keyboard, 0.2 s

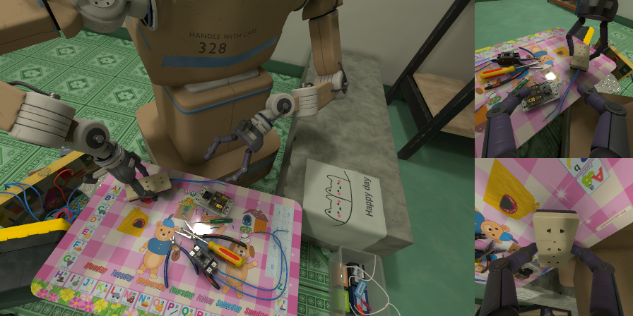R -189 569 342, 30 94 14, -42 0 91, 48, tips 0 -32 145, 0 33 146. L 4 515 378, -65 56 -51, -66 -9 74, 76, tips 0 47 146, 0 -46 146. Camera 890, 8 78 62, 99 -11 0

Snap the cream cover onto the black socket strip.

R> a2 r8 i2 l4 x15
